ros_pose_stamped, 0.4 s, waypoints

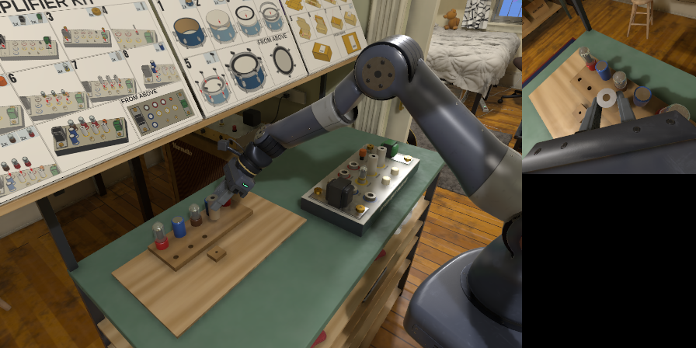R 641 327 106, 23 67 -71, 94 -33 -1, 29. Base. Camera -27 611 647, 71 -46 -54, -56 -83 -2
pose: {position: {x: 0.6406, y: 0.3270, z: 0.1064}, orientation: {x: -0.756, y: -0.532, z: -0.310, w: 0.223}}
gripper: {position: 0.0286}
base: {forward: 0.0000, left: 0.0000, turn_left: 0.000}

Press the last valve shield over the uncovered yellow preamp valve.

pose: {position: {x: 0.5856, y: 0.2117, z: 0.1582}, orientation: {x: -0.744, y: -0.549, z: -0.302, w: 0.231}}
gripper: {position: 0.0171}
